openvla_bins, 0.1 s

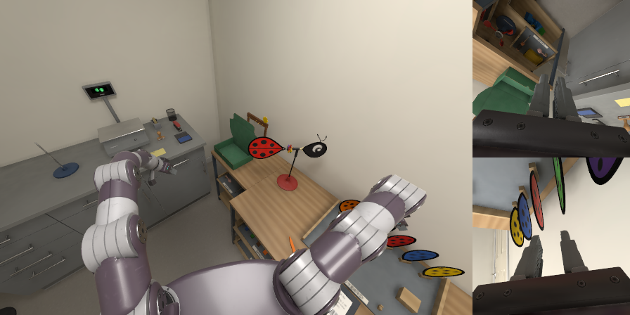R 743 301 714, 70 61 39, 20 -68 70, 30. L -354 81 882, 24 35 91, -94 -15 31, 12. Base. Camera 935, 0 -72 -69

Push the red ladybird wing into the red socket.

131 133 129 128 128 128 82 128 128 128 128 128 128 32 128 128 128
